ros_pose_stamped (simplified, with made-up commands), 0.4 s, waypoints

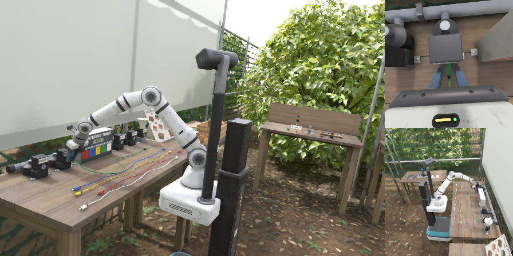R 666 305 68, 42 3 -91, 7 -100 0, 30. Base. Camera -535 1355 620, 42 -88 -21, -89 -45 11
pose: {position: {x: 0.6660, y: 0.3052, z: 0.0677}, orientation: {x: -0.976, y: -0.035, z: -0.216, w: 0.006}}
gripper: {position: 0.0302}
base: {forward: 0.0000, left: 0.0000, turn_left: 0.000}

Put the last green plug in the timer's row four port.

pose: {position: {x: 0.6516, y: 0.2698, z: 0.0944}, orientation: {x: -0.976, y: -0.027, z: -0.216, w: 0.004}}
base: {forward: -0.0001, left: 0.0000, turn_left: 0.000}
